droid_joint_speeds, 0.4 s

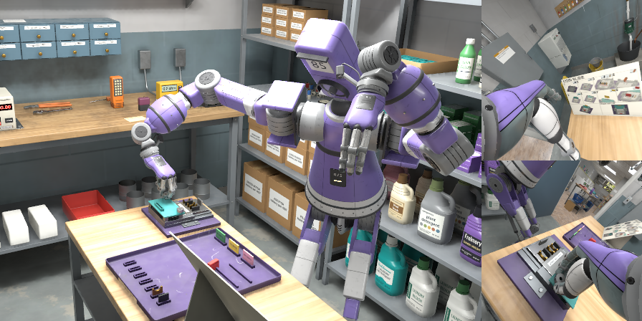R joints 90 114 -99 84 143 -74 -123, 179 -557 74, 0 -1 -100, 31 95 -1, 14, tips 15 32 124, 24 60 125, 6 60 125, -10 43 55. L joints 126 25 -47 84 59 -114 43, 569 124 454, 0 -1 -100, -100 0 0, 96, tips 15 12 123, 21 -106 124, 4 -106 125, -13 -107 122. Torso joints 412. Base. Camera 1639 302 834, -87 -35 -35, -39 92 4

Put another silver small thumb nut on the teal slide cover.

[0.27, 0.64, -0.29, 0.78, -0.09, 1.42, 1.71, 1.00, 0.000, 0.000, 0.000, 0.000, 0.000, 0.000, 0.000, 0.000, 0.000, 0.000, 0.000, 0.000, 0.00, 0.00, 0.00, 0.00, 0.00, 0.00, 0.00, 0.00, 0.000, 0.000, 0.000, 0.000, 0.000, 0.000, 0.000, 0.000, 0.000, 0.000, 0.000, 0.000, 0.000, 0.000, 0.000, 0.000]
